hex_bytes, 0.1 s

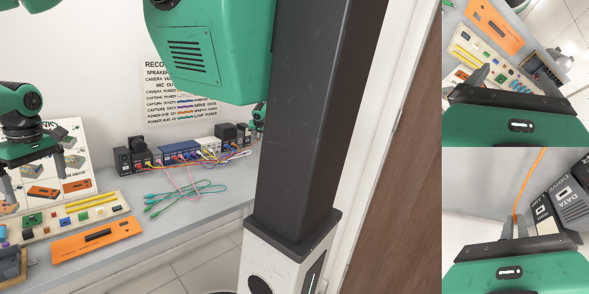R 237 479 1303, 11 87 49, -98 0 22, 10. L -423 335 508, 0 100 0, -36 0 -93, 110. Base. Camera 548, 2 39 92, 100 -5 0

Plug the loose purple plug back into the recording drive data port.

7BB7AE82082C7FB848FFE800800800800800800000800800800
